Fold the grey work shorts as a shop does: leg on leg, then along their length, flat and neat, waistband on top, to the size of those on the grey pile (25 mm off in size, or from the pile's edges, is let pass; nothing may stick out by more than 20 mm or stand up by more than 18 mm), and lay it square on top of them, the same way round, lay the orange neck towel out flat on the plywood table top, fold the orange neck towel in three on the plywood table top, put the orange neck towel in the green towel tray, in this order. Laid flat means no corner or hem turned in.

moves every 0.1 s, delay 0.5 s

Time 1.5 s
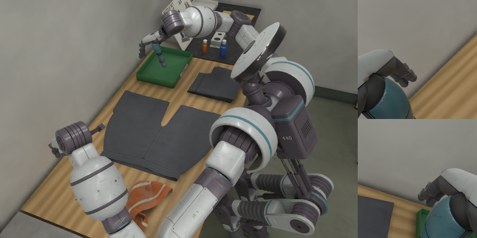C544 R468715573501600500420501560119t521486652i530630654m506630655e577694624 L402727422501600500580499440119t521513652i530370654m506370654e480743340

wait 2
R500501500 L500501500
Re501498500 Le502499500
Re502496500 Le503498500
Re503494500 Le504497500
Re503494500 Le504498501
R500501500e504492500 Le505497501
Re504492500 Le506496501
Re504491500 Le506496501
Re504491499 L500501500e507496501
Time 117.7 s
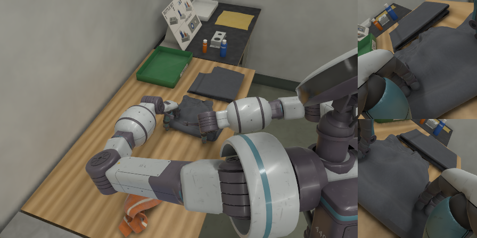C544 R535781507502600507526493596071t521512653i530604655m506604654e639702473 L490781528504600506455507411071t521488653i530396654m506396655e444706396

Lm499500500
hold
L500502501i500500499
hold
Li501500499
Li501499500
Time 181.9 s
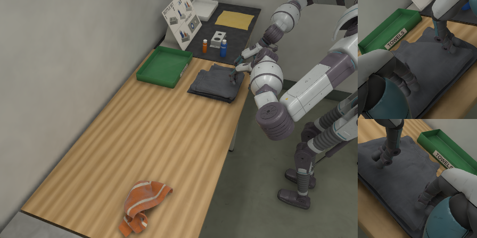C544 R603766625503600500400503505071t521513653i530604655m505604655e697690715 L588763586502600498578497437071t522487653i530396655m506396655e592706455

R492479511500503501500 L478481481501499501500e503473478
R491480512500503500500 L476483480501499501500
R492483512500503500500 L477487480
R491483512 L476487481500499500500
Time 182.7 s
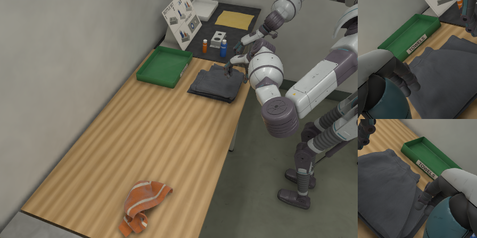C544 R599748630501600499401501512070t521513653i530604655m505604655e697680718 L576745576501600499580499440071t522487653i530396655m506396654e591691444

hold
hold
hold
hold
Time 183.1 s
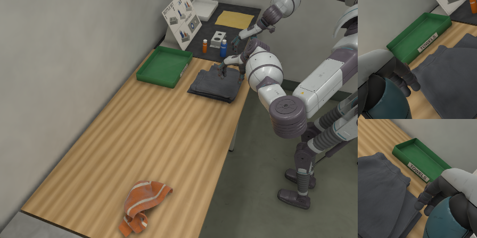C544 R595741635500600500401500515070t521513653i530604655m505604655e698676719 L566741567500600500581500441071t522487653i530396655m506396654e595682435

B500502500
B500504501
B501506501
L499501499 B501508502
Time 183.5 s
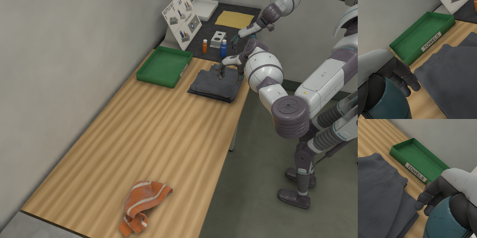C544 R595741636500600500401500516070t521513653i530604655m505604655e697676719 L565740567500600500581500441071t522487653i530396655m506396654e595682435

B501510502
B500512503
B501514503
R500500499 B501516503
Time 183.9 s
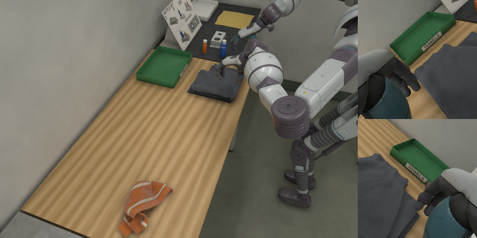C544 R594741635500600500401500516070t521513653i530604655m505604655e697676718 L565740566500600500581500441071t522487653i530396655m506396654e595682434

B501518503
B501520504
B502522505
B502524505
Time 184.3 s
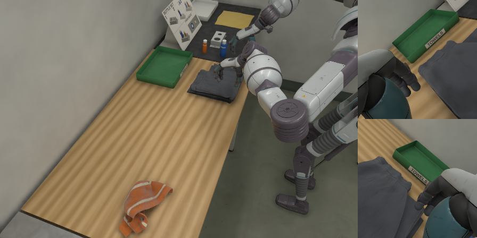C544 R591741630500600500401500515070t521513653i530604655m505604655e693676714 L562741560500600500581500442071t522487653i530396655m506396654e593682429

B502526505
B501527505
B501529506
R500500500 B502530506
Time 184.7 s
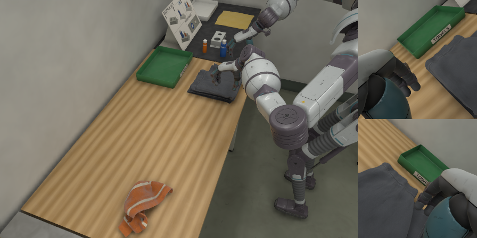C544 R586741621500600500401500514070t521513653i530604655m505604655e686676707 L558741552500600500582500443071t522487653i530396655m506396654e590682421

B502532507
B502533507
B502535507
B503536507
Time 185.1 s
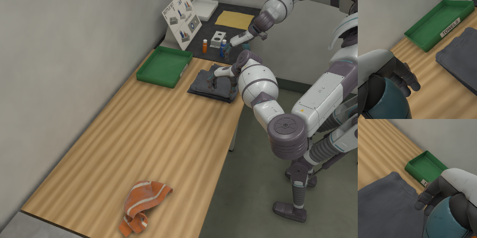C544 R580741612500600500401500512070t521513653i530604655m505604655e681676700 L553741542500600500583500444071t522487653i530396655m506396654e587682413

B502537508
B502538508
B502539508
B503540508
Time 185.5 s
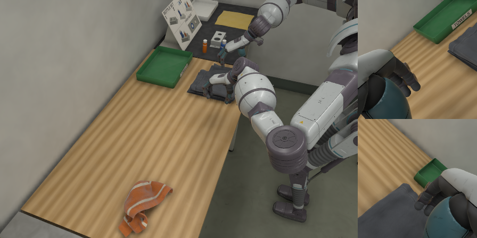C544 R571741596500600500401500510070t521513653i530604655m505604655e668676685 L545741525500600500584500446071t522487653i530396655m506396654e582682395

B503540508
B503541508
B502542508
B502543509
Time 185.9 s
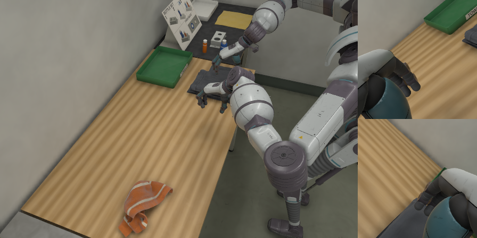C544 R563741582500600500400500508070t521513653i530604655m505604655e660676674 L539741511500600500585500447071t522487653i530396655m506396654e579682383

B502543509
B503543509
B503543509
B503543509
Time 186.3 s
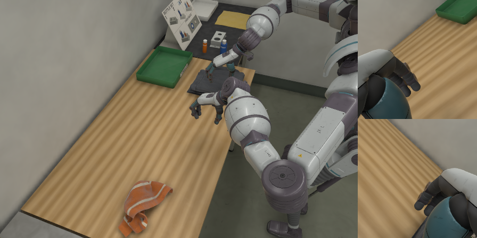C544 R553741564500600500400500506070t521513653i530604655m505604655e649676659 L531741492500600500586500449071t522487653i530396655m506396654e574682366

B503543509
B503543509
B502543509
B502543508
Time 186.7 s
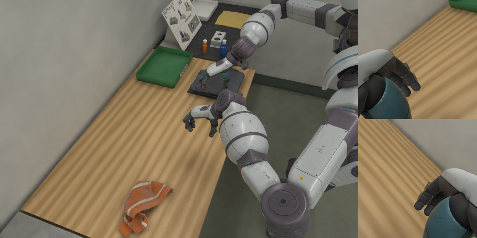C544 R544741545500600500400500504070t521513653i530604655m505604655e637676642 L523741472500600500588500452071t522487653i530396655m506396654e569682348

B502543508
B503542508
B503541509
B503540509
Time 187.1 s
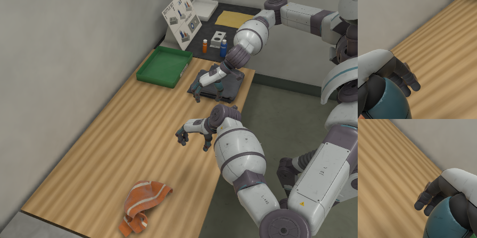C544 R535741525500600500400500501070t521513653i530604655m505604655e625676625 L516741453500600500589500454071t522487653i530396655m506396654e565682329

B502540508
B502539507
B502538507
B502536508
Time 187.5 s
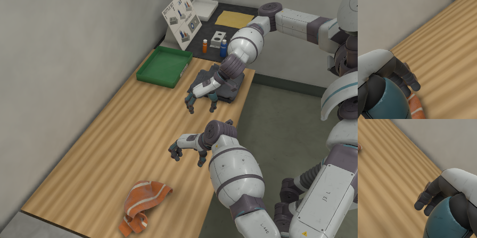C544 R526741506500600500400500499070t521513653i530604655m505604655e614676608 L509741433500600500590500456071t522487653i530396655m506396654e562682311

B502535508
B502534507
B502533506
B502531506
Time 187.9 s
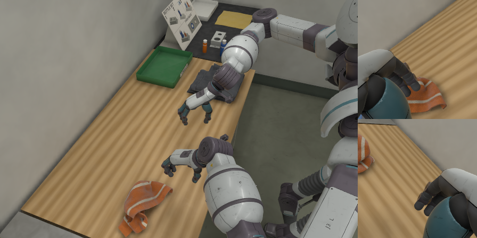C544 R518741486500600500400500496070t521513653i530604655m505604655e602676588 L503741412500600500591500458071t522487653i530396655m506396654e558682289

B502530506
B502528506
B502527506
B502525505
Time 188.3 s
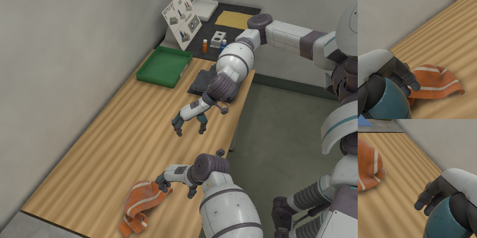C544 R512741470500600500400500494070t521513653i530604655m505604655e594676573 L499741396500600500592500460071t522487653i530396655m506396654e556682274

B502523505
B501521504
B501519504
B501517503
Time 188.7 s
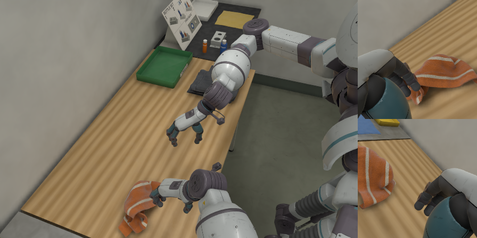C544 R507741456500600500400500492070t521513653i530604655m505604655e588676561 L495741382500600500592500462071t522487653i530396655m506396654e555682261

B501515503
B501514503
B501512503
B501510502
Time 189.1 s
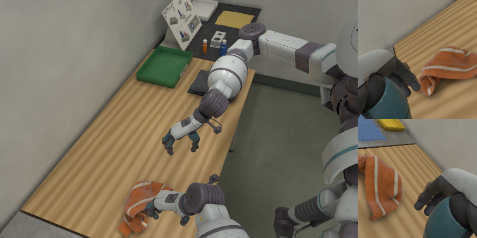C544 R504741446500600500400500491070t521513653i530604655m505604655e583676552 L492741372500600500593500463071t522487653i530396655m506396654e554682252

B500507501
B500505501
hold
hold
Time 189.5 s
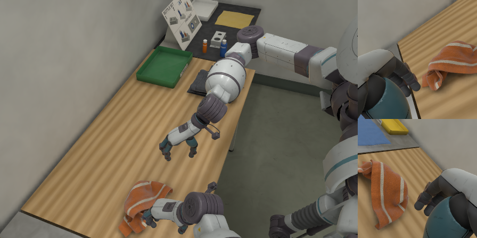C544 R502741440500600500400500490070t521513653i530604655m505604655e580676547 L491741366500600500593500464071t522487653i530396655m506396654e553682247

hold
R497504496500503500500t500503500i500499499m500497500
R495508492500507501500t500507500i500495499m500494500
R493512488500509501500t500510500i500492500m500491500
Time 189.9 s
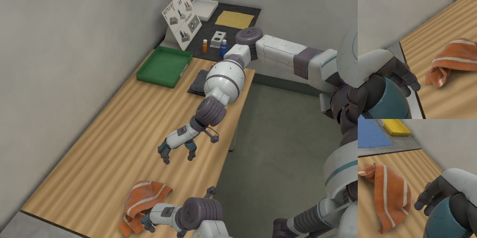C544 R501741437500600500401500490070t521513653i530604655m505604655e579676544 L490741363500600500593500464071t522487653i530396655m506396654e553682243

R492513486500510501500t500511500i500490500m500490500
R491515486501511501500t500509500i500490500m500495500
R490516486501513502500t500502500i500495500m500495500
R490517486501514502500t500502500i500496500m500496500e479518476
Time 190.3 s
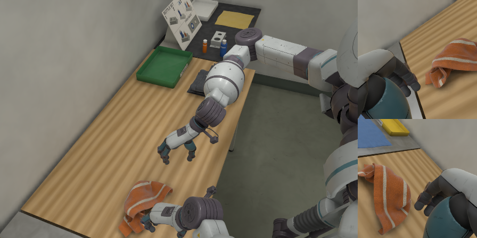C544 R500742436500600500400500494065t522515653i530602654m505601655e576678542 L490741363500600500593500464071t522487653i530396655m506396654e553682243

R490518486500514502500t500498500i500500501m500499500e479518475
R490519486500515502500t500507499i500495499m500498499e480519474
R490522486501516502500t499500500i500499500m500499500
R489520487501516502500t500501500i500498500
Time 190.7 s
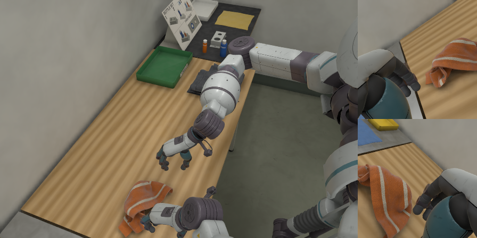C544 R497747431499600501400498508045t522526653i530591654m505592655e571683537 L490741363500600500593500464071t522487653i530396655m506396654e553682243

R490521489501517502500t501507499i500495499m500497499
R491522491501517502500t500500501i500501500m500499500
R491522492501516502500t500499500i500502500e489520472
R491522495501512502500e492515478
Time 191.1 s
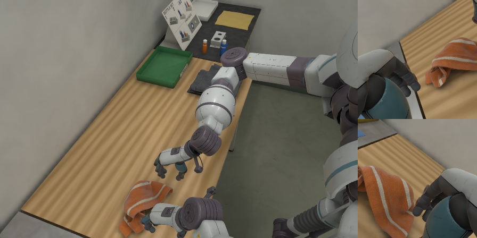C544 R493755425497600501404496528039t522528653i530587654m505589654e563691527 L490741363500600500593500464071t522487653i530396655m506396654e553682243

R491522497501508501500t500499500e495512484
R492523498e498511489
R492522498e500509492
R494518499500500501500e501506495
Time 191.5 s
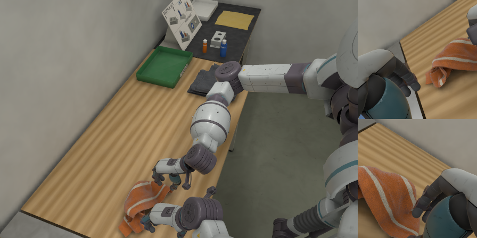C544 R488765421495600503415494553037t521529653i530587654m505587654e556703512 L490741363500600500593500464071t522487653i530396655m506396654e553682243

R497516500
R499514500
R500511500
R500508500
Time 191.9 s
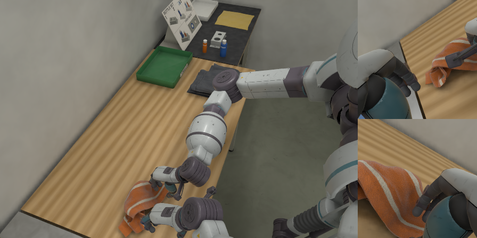C544 R484774420494600505419493558039t521528653i530588654m505587654e555707507 L490741363500600500593500464071t522487653i530396655m506396654e553682243

R500507500
R500506500
R500504500
R500503500
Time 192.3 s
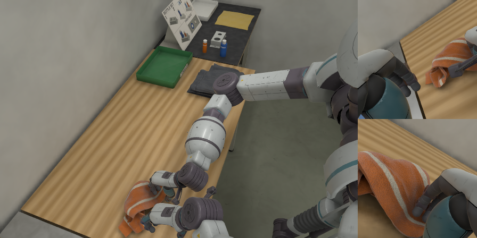C544 R483780420494600505419492559039t521528653i530588654m505587654e555710505 L490741363500600500593500464071t522487653i530396655m506396654e553682243

hold
hold
R498503501t500501500i500499500m500498500
R497503502t500504500i500496500m500495500
